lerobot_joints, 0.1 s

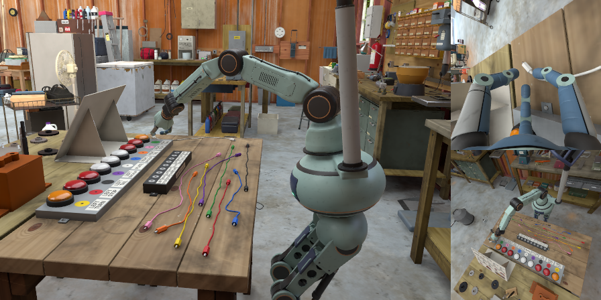R joints 22 56 65 -73 20 -87, 692 -394 46, 49 -59 -64, -41 50 -76, 28, tips 0 -22 146, 19 11 147, -19 11 147. Torso joints 266. Base. Camera 178 1380 464, 10 -96 -27, -99 -10 1
{"j1.pos": 22.3, "j2.pos": 55.7, "j3.pos": 64.9, "j4.pos": -72.7, "j5.pos": 19.9, "j6.pos": -86.8, "grip.pos": 20, "thumb_x.pos": 0.0, "thumb_y.pos": -21.8, "thumb_z.pos": 146.3, "index_x.pos": 19.1, "index_y.pos": 10.7, "index_z.pos": 146.6, "middle_x.pos": -19.2, "middle_y.pos": 10.7, "middle_z.pos": 146.6, "t1.pos": 266.0, "forward.pos": 0.0, "left.pos": 0.0, "turn_left.pos": 0.0}

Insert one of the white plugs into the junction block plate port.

{"j1.pos": 23.0, "j2.pos": 59.8, "j3.pos": 58.0, "j4.pos": -65.4, "j5.pos": 20.3, "j6.pos": -94.9, "grip.pos": 20, "thumb_x.pos": 0.0, "thumb_y.pos": -22.0, "thumb_z.pos": 146.3, "index_x.pos": 18.6, "index_y.pos": 11.2, "index_z.pos": 146.8, "middle_x.pos": -19.5, "middle_y.pos": 11.2, "middle_z.pos": 146.8, "t1.pos": 265.9, "forward.pos": -0.1, "left.pos": 0.2, "turn_left.pos": 0.0}
